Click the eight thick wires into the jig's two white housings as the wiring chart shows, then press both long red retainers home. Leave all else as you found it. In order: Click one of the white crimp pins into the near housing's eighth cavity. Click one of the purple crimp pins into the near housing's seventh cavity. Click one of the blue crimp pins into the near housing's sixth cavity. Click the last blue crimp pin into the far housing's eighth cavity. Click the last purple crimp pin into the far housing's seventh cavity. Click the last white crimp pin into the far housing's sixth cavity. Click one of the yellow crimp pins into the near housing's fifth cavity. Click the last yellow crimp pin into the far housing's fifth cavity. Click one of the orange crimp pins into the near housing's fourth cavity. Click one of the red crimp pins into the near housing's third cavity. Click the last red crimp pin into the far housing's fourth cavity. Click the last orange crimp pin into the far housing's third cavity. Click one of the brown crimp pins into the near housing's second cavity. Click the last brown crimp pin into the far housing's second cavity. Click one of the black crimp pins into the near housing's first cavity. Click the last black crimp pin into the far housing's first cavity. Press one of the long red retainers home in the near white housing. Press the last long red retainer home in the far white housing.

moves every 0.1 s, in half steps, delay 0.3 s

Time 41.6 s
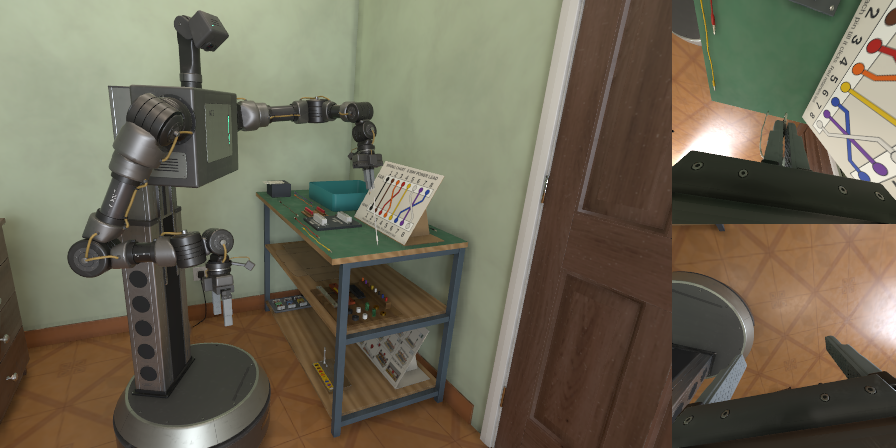C517 R430646490509598480549478416110e351600485 L538576617513596475589499545005e483503675

L494500508e494496508
hold
hold
hold
L495506528496492495500
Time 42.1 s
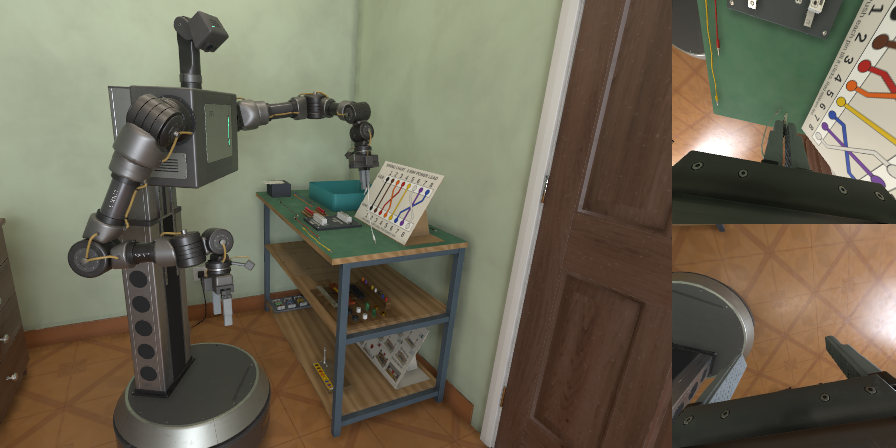C517 R430646490509598480549478416110e351600485 L535576622511597477590500544005e481500677

L486516554493482490500
L457532567487470481500
L425542560480462476500
L405548548475458473500
L396548539474460474500e364556605
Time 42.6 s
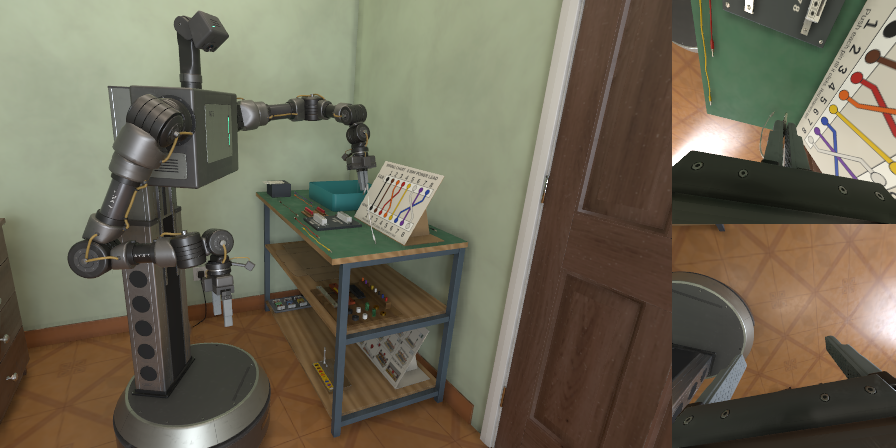C517 R430646490509598480549478416110e351600485 L532579630521595475584496554005e473505689

L398548533471462475500e356550589
L401550532470464476500e353542572
L408550533472470480500
L418552532479478485500
L447548523489488492500
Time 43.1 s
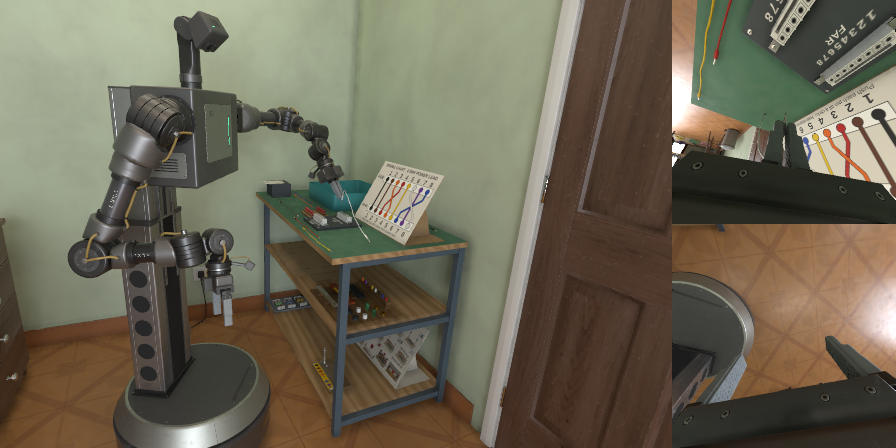C517 R430646490509598480549478416110e351600485 L507592640551580467559495581005e439518714

L471544514
L492528504
L499512502500500500500
hold
L498500499
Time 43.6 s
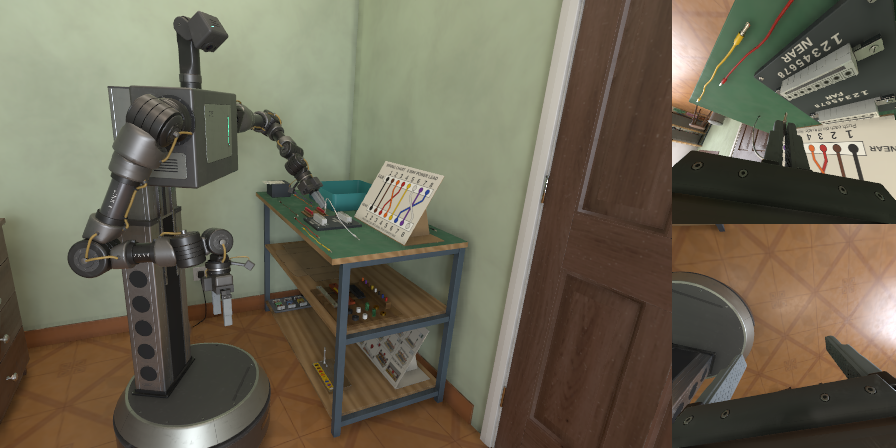C517 R430646490509598480549478416110e351600485 L495602646559573466550500587005e424522719

hold
hold
hold
L501500498
hold
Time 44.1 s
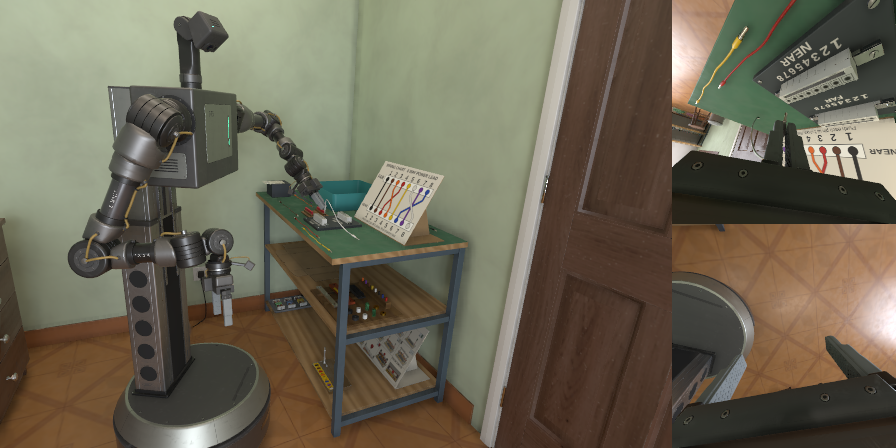C517 R430646490509598480549478416110e351600485 L495603645559573466550500587005e424522718

hold
hold
L500506500
L500510500
L500514500
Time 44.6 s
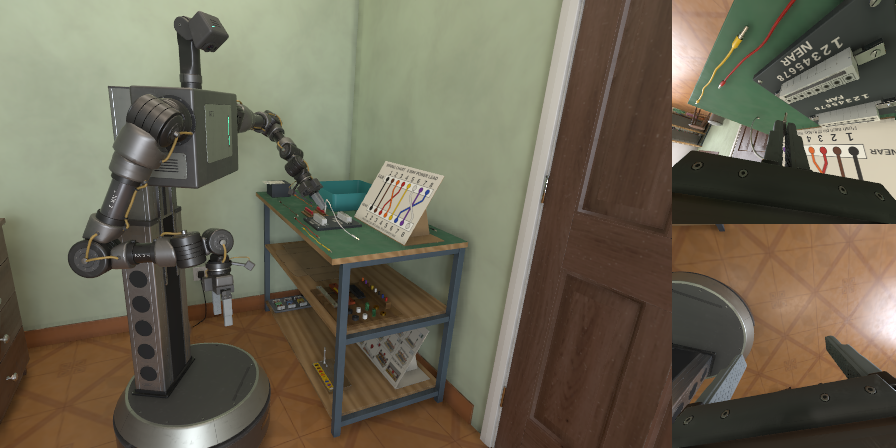C517 R430646490509598480549478416110e351600485 L495603645559573466550500587005e425522718

L499514502
L499514502
L500514500
L500512500
L500510500
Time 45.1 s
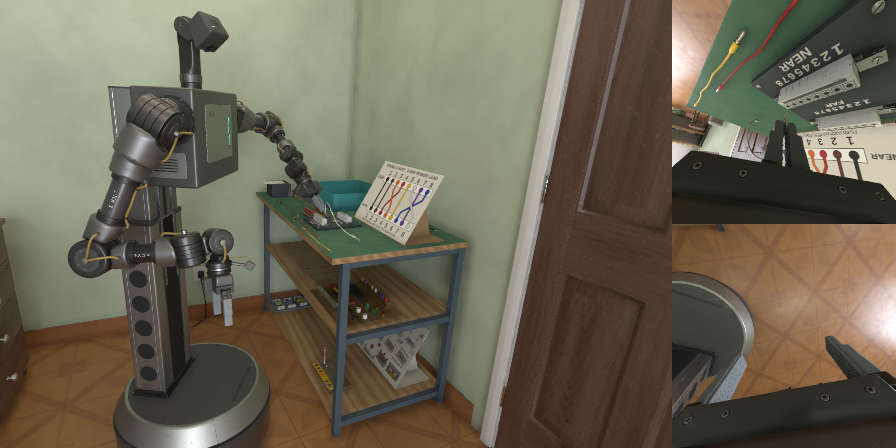C517 R430646490509598480549478416110e351600485 L495606645559573466550500587005e426524718

L500508500
L501508498
hold
hold
hold
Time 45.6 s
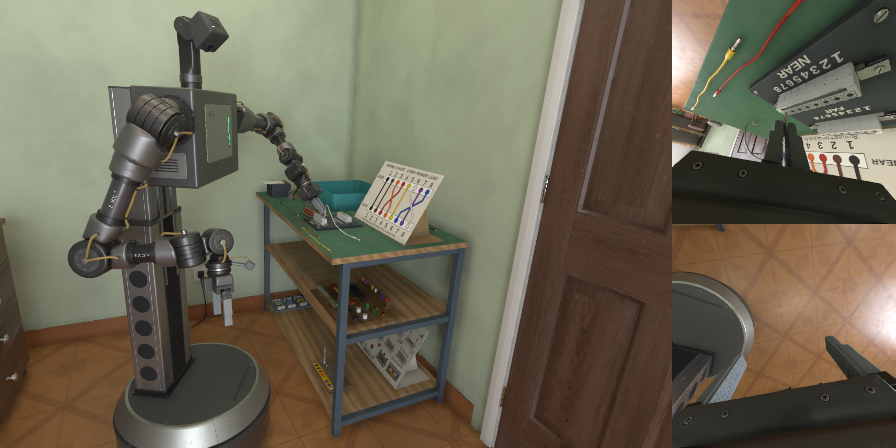C517 R430646490509598480549478416110e351600485 L495609645559573466550500587005e427525718

hold
L500502500498500499500
L500504500
L500508500
L500512500
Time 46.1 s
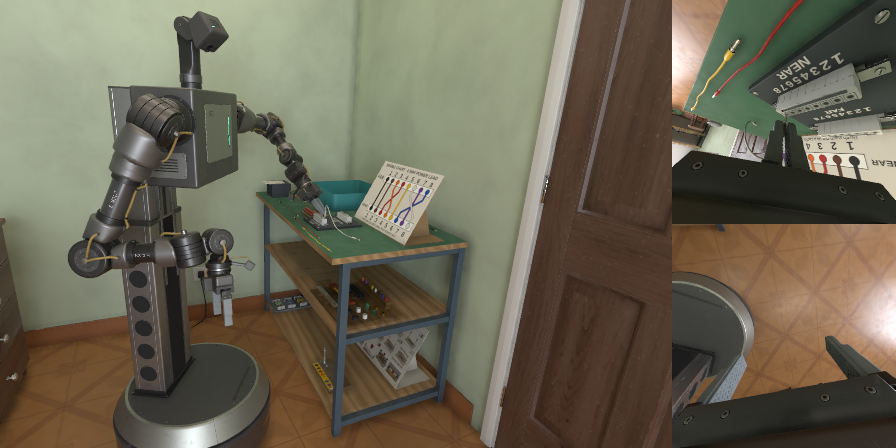C517 R430646490509598480549478416110e351600485 L495609645560573466550500587005e427525718

L499514502
L497514500
L496516502
L496520502
L495524504
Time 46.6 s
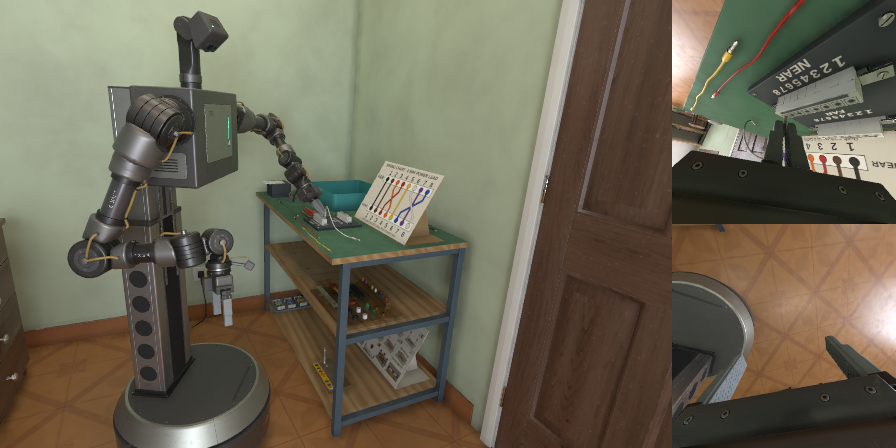C517 R430646490509598480549478416110e351600485 L495610645561571465550500587005e427525718

hold
L496520502504500505500
hold
hold
L498506499502500501500
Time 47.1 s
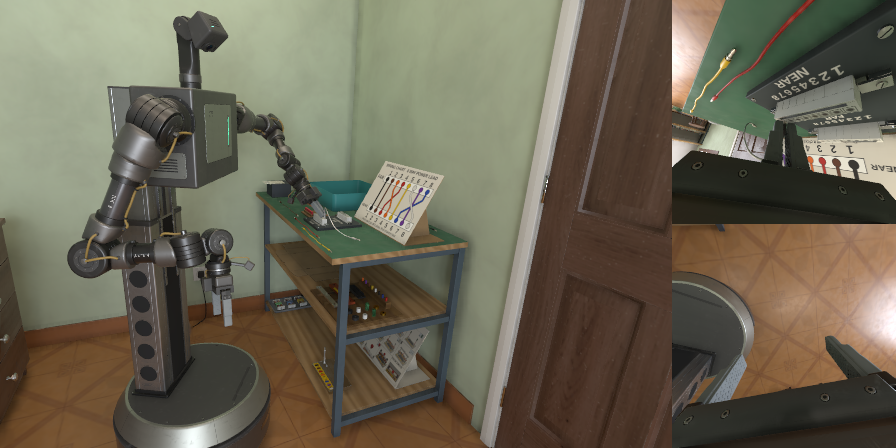C517 R430646490509598480549478416110e351600485 L495612646561571465550500587005e427526717

L501502498500500500510
L501500498500500500509
hold
hold
hold
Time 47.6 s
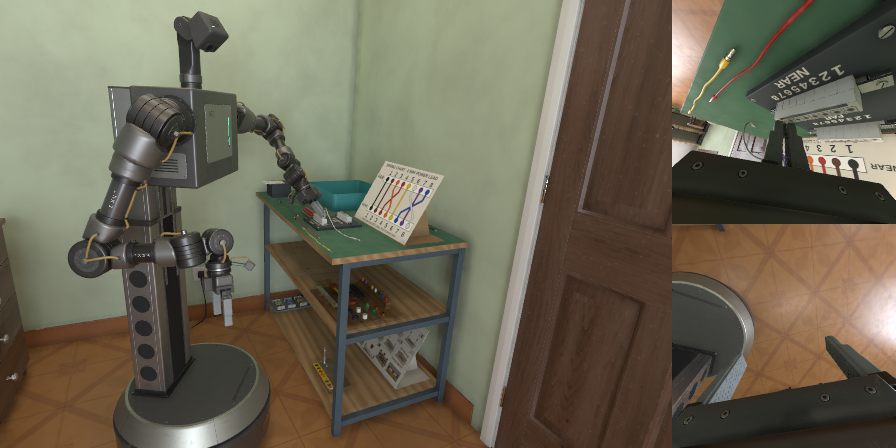C517 R430646490509598480549478416110e351600485 L495612646561571466549499587005e427526717

hold
L493498503502502497500
L462484515514506483500
L430472533530512468505
L418472567552528458500
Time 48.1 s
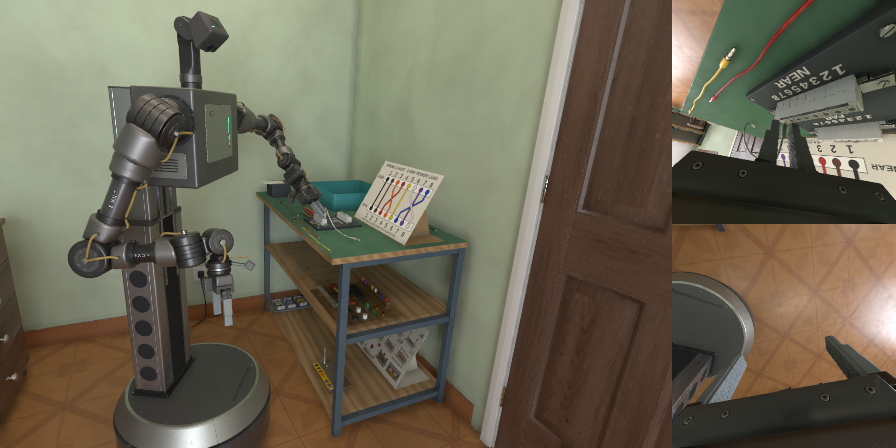C517 R430646490509598480549478416110e351600485 L495612646562571466550498587014e427526717

L423484595568544460511
L436492611579558465500
L444498613582566475506
L453500611576572486500e410428499
L458500610572576495506
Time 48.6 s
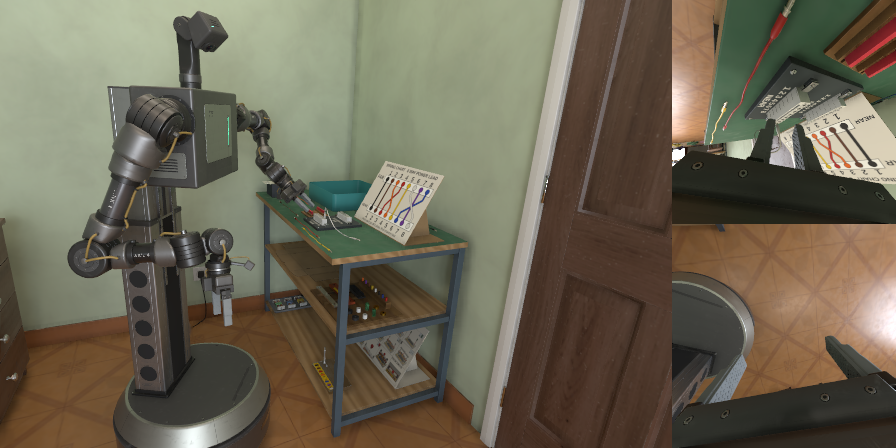C517 R430646490509598480549478416110e351600485 L477607663574563476564448556025e408518721

L464502612565580505500
L472504612559584510505
L482504612550586513500
L489504612543586511506
L496506615538586502500
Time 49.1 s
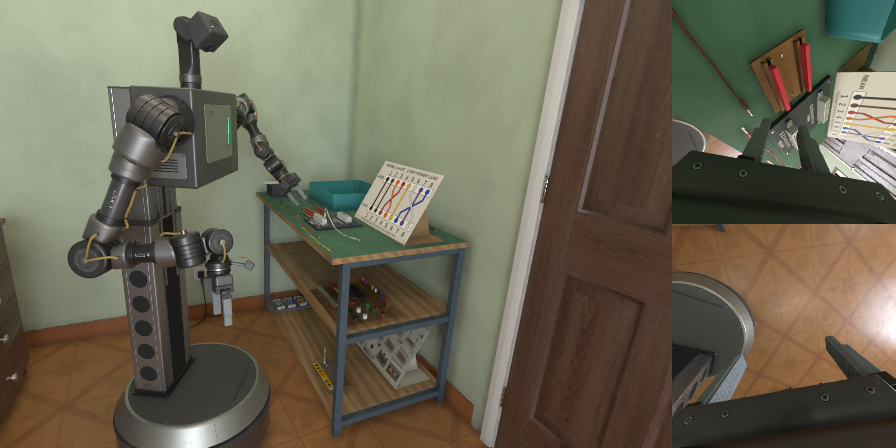C517 R430646490509598480549478416110e351600486 L467607691558576471570435470042e392502720

L502506614535584493506
L506506619534580480500
L506506622533576467506
L508506626538568453500
L509506622539558445504
